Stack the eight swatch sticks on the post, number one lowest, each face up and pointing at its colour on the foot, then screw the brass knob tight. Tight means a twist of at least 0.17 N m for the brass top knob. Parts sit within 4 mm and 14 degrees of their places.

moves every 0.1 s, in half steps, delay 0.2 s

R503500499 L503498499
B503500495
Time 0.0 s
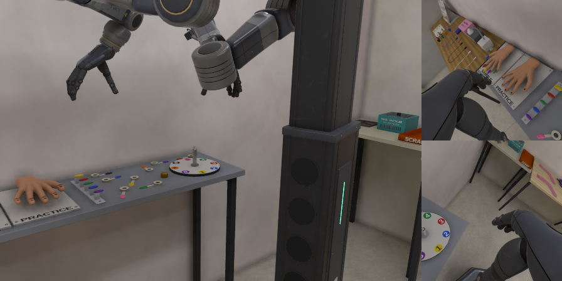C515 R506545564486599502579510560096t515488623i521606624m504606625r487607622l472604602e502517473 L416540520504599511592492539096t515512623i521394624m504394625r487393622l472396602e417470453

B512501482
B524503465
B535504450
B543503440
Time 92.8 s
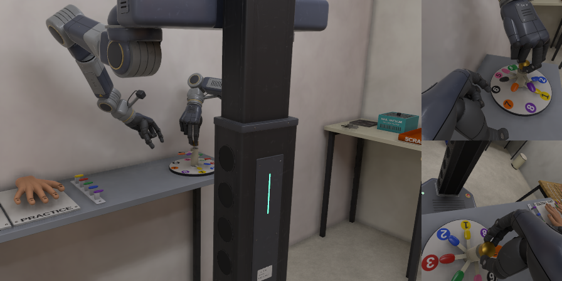C515 R485597602500600500480500402021t515526624i524562625m506562625r490542556l478542551e553553593 L453597591553584485473500404047t515496624i515411624m506457574r490460566l479461560e401497526

L527522528498494492500
L525526527498494492500
L523530526500492490500
L520532524500492490500
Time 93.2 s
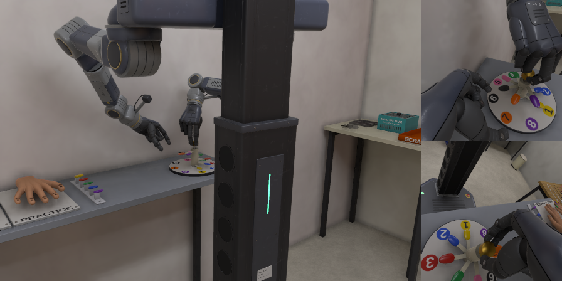C515 R485597602500600500480500402021t515526624i524562625m506562625r490542556l478542551e553553593 L458601597558580486477500403047t515496624i515411624m506457574r490460566l479461560e405505530

L518534520498494492500
L516536516498494492500
L514540512500494490500
L507540507500494490500
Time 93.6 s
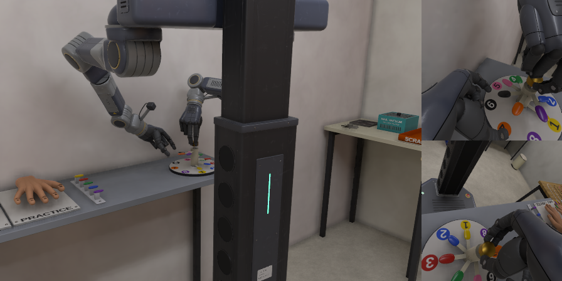C515 R485597602500600500480500402021t515526624i524562625m506562625r490542556l478542551e553553593 L463608602565575488482500402047t515496624i515411624m506457574r490460566l479461560e408516533

L503532502500494493500
L500522500
L498512499499498497500
L501502498
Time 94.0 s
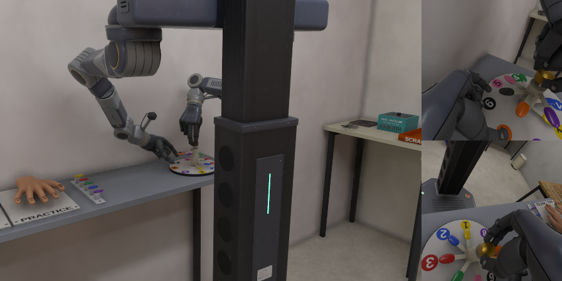C515 R485597602500600500480500402021t515526624i524562625m506562625r490542556l478542551e553553593 L464617604570571491486500401047t515496624i515411624m506457574r490460566l479461560e410525533

hold
hold
L499498497
hold
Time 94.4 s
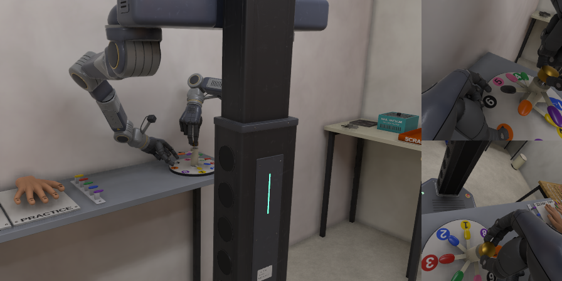C515 R485597602500600500480500402021t515526624i524562625m506562625r490542556l478542551e553553593 L464617604570570490487500401047t515496624i515411624m506457574r490460566l479461560e410526533

R499498497
hold
R499500497
hold
R499498497
hold
R499500497 L501502498
R499502497t502516496i498491497m499493497r500501500 L502506501
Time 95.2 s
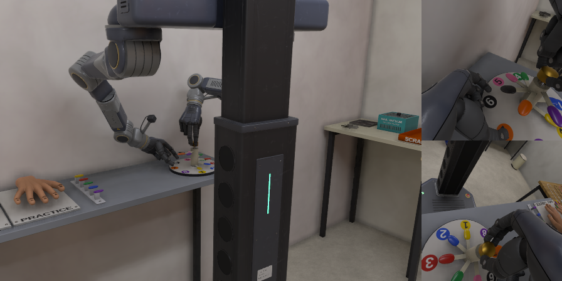C515 R485597602500600500480500402021t515526624i524562625m506562625r490542556l478542551e552553593 L464617604570570490487500401047t515496624i515411624m506457574r490460566l479461560e410526533

R501506498 L502508501
R500508500 L500508500
R501508498 L499508497
R499506497 L501510496
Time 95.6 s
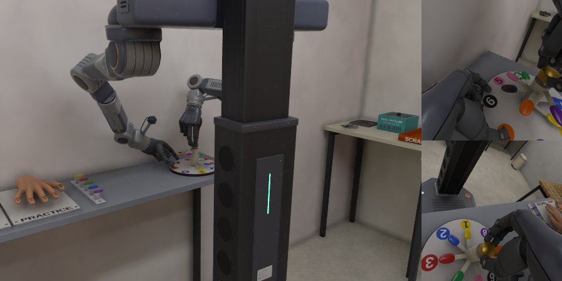C515 R485599602500600500480500402021t516526624i523562625m506562625r490543556l478542551e552553593 L464619605570570490487500401048t515496624i515411624m506457574r490460566l479461560e411528534

R499504497500524500500 L502512497
R500502500501568498500 L502516497i499500500
R501502498500600500500e566552443 L503518495
R501502498500610500500 Lt496499500
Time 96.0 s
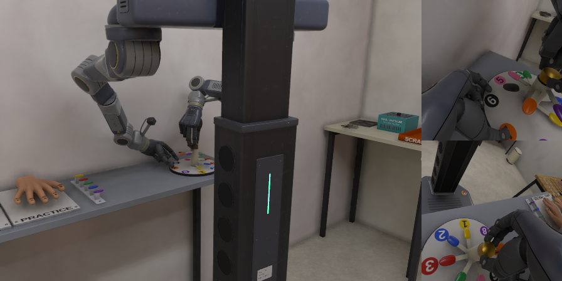C515 R485600602500600500449501414021t516526624i523562625m506562625r490543556l478542551e557557589 L464620605571570491487500401048t518497623i517412624m506457574r490460566l479461560e412529534

R501502498500610500500 Lt495498500i497499500
R501502498500610500500 Li496499500
R501502498500612500500 Lt495498499
R501502498500612500500 Lt494498499
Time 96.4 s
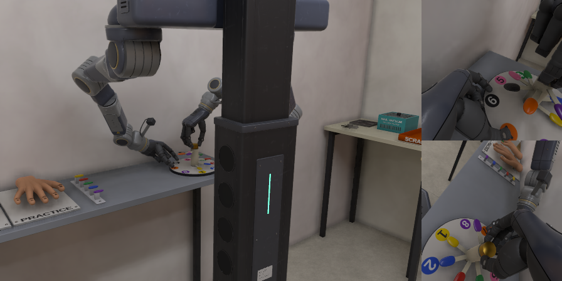C515 R485600602500600500402500479021t514526624i523562625m505562625r490543556l478542551e568571571 L464620605571570491487501401048t519497624i517412624m506457574r490460566l479461560e412529534

R501502498500610500500e471554390 Li496498500
R499502497500610500500 L503516495498498503500t491497500i495498500
R499502497498608499500
R501502496498606499500
